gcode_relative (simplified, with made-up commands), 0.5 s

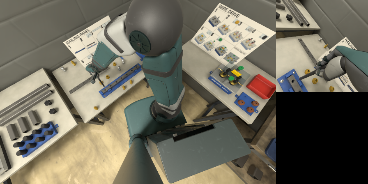R 404 329 216, 0 0 -100, 74 67 0, 0, tips 15 38 124, 23 49 125, 6 58 125. Base. Camera -6 158 814, 35 -10 -93, -28 -96 0

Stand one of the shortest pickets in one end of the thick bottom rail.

G91 G1 X-2.9 Y7.6 Z-0.6 A-0.3 B-0.1 C1.0 S0.0
